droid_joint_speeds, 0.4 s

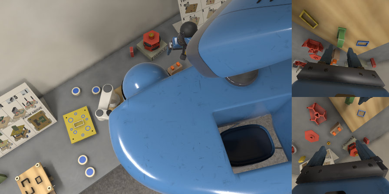R joints -26 15 108 0 -110 31, 498 -14 265, 20 10 -97, 9 99 12, 94. L joints -14 -17 111 9 -73 -24, 395 105 109, 32 -23 -92, 60 80 0, 46. Torso joints 819. Base. Camera -225 252 1400, 41 -4 -91, -21 -98 -5

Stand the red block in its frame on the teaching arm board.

[0.00, 0.00, 0.00, 0.00, 0.00, 0.00, 0.00, 0.24, 0.35, -0.27, -0.02, 0.02, 0.05, 0.47, 0.000, 0.000, 0.000, 0.000]
